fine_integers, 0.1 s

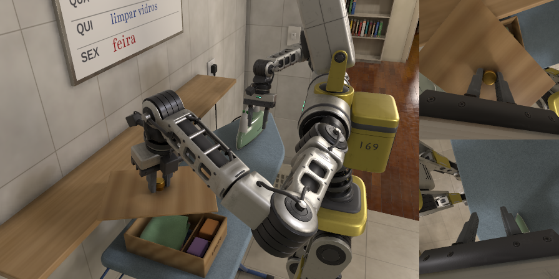R 286 -201 1050, 1 26 -96, 100 -5 0, 44. L 378 400 1186, 21 -15 -97, -57 -82 0, 25. Base. Camera 57 941 1653, 30 -81 -50, -94 -33 -2
28616,-20093,105030,-21362,-20221,-2843,4439,37807,39975,118571,29026,-9044,3793,2501,0,0,0

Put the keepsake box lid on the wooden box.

28610,-20081,105024,-21363,-20222,-2850,4439,36232,38529,118347,28365,-10608,3719,0,2,-1,0
